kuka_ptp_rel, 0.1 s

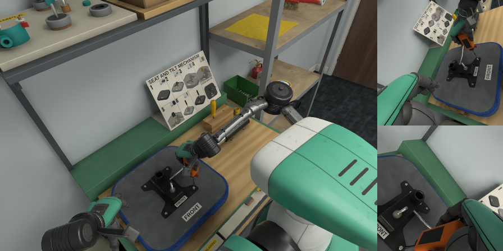R joints 109 25 -92 115 65 -90 77, 442 12 266, 3 -15 -99, 98 18 0, 35, tips 15 18 124, 18 68 125, 4 68 125, -12 68 120, -28 86 110. L joints 95 96 -50 116 121 -89 -16, 343 338 418, 1 0 -100, -70 71 -1, 96, tips 15 12 123, 21 -106 124, 4 -106 125, -13 -107 122, -28 -104 102. Torso joints 272. Base. Camera -8 368 1027, 55 -46 -69, -69 -72 -8

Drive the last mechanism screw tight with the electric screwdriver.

R: PTP_REL {A1 -0.33, A2 0.06, A3 -0.29, A4 0.10, A5 -0.43, A6 0.22, A7 0.15}
R: GRIP(19.9)
L: PTP_REL {A1 -0.03, A2 -0.09, A3 -0.01, A4 -0.06, A5 -0.06, A6 -0.01, A7 0.01}
